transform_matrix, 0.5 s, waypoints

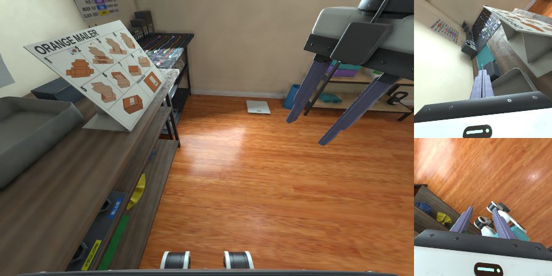R 350 -200 973, 0 0 -100, -87 -49 0, 60. L 522 556 1049, 88 19 -43, -17 -72 -67, 0. Base. Head 0 47. Camera 150 0 1154, 68 0 -73, 0 -100 0
right matrix: 0.494 -0.869 0.000 0.350 -0.869 -0.494 0.002 -0.200 -0.002 -0.001 -1.000 0.973; gripper: 0.060
left matrix: 0.438 -0.169 0.883 0.522 -0.664 -0.723 0.191 0.556 0.606 -0.670 -0.429 1.049; gripper: 0.000
base: 0.000 0.000 0.000
head: -0.001 0.820

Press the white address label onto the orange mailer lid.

right matrix: 0.495 -0.869 0.000 0.350 -0.869 -0.495 0.002 -0.199 -0.001 -0.001 -1.000 0.973
left matrix: 0.433 -0.173 0.885 0.521 -0.667 -0.722 0.185 0.558 0.607 -0.670 -0.428 1.049
base: -0.063 -0.004 0.136
head: -0.004 0.817
